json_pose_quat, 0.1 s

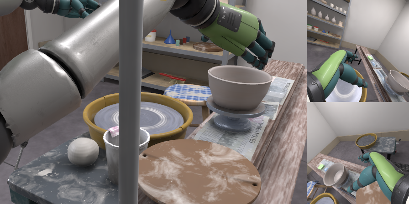R 564 -253 947, 60 56 -56, 63 -77 -10, 96, tips 15 -12 123, 21 106 124, 4 106 125, -13 107 122, -28 104 102. L 519 276 931, 62 -63 -46, -77 -61 -20, 91, tips 15 4 125, 21 -101 126, 4 -103 125, -13 -102 122, -28 -101 104. Camera 84 -685 1065, 52 77 -37, 84 -55 4
{"right": {"position": [0.564, -0.253, 0.947], "rotation": [0.197, -0.840, -0.275, -0.423], "gripper": 0.096, "thumb": [0.015, -0.012, 0.123], "index": [0.021, 0.106, 0.124], "middle": [0.004, 0.106, 0.125], "ring": [-0.013, 0.107, 0.122], "little": [-0.028, 0.104, 0.102]}, "left": {"position": [0.519, 0.276, 0.931], "rotation": [0.147, 0.746, -0.418, 0.497], "gripper": 0.091, "thumb": [0.015, 0.004, 0.125], "index": [0.021, -0.101, 0.126], "middle": [0.004, -0.103, 0.125], "ring": [-0.013, -0.102, 0.122], "little": [-0.028, -0.101, 0.104]}}

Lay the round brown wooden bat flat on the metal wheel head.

{"right": {"position": [0.564, -0.253, 0.946]}, "left": {"position": [0.509, 0.245, 0.913], "rotation": [0.196, 0.768, -0.366, 0.487], "gripper": 0.080, "thumb": [0.015, -0.007, 0.127], "index": [0.021, -0.093, 0.128], "middle": [0.004, -0.099, 0.126], "ring": [-0.013, -0.099, 0.122], "little": [-0.028, -0.098, 0.105]}}
